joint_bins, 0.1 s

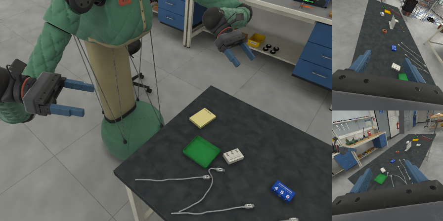R joints 0 45 42 120 -80 72 -32, 602 -576 426, 76 62 -20, 63 -77 5, 83. L joints 61 33 -65 125 -165 82 69, 768 -5 328, 88 -21 -43, -20 -98 9, 81. Torso joints 723. Camera 1035 -759 824, -46 52 -72, 75 66 0

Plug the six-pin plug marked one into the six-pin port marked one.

129 127 126 127 128 128 123 192 137 126 116 125 128 131 140 188 129
